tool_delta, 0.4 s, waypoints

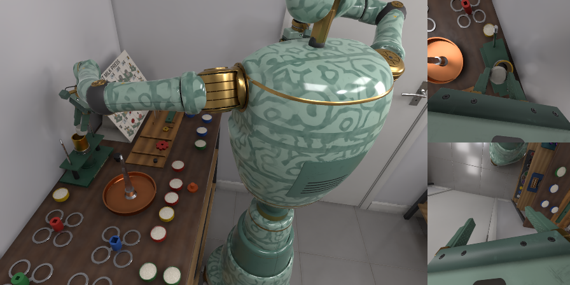R 345 491 1076, 0 100 0, -96 0 -28, 110. L -477 671 820, -26 92 -30, -75 0 66, 37. Base. Camera 892, 3 67 74, 100 -4 0

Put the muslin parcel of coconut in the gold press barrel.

R500500500 L509515511500500500497 B500500500
